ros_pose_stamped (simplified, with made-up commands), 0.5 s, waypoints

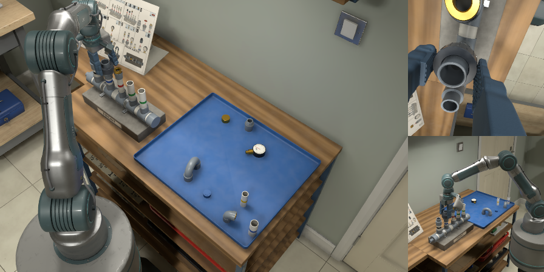R 474 407 205, 0 -1 -100, -100 7 0, 55. Base. Camera -138 -607 1209, 48 40 -78, 65 -76 1
pose: {position: {x: 0.4742, y: 0.4073, z: 0.2045}, orientation: {x: 0.680, y: -0.733, z: 0.002, w: 0.002}}
gripper: {position: 0.0552}
base: {forward: 0.0000, left: 0.0000, turn_left: 0.000}

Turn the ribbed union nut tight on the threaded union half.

pose: {position: {x: 0.4795, y: 0.4207, z: 0.2037}, orientation: {x: 0.463, y: -0.886, z: -0.002, w: 0.002}}
gripper: {position: 0.0547}
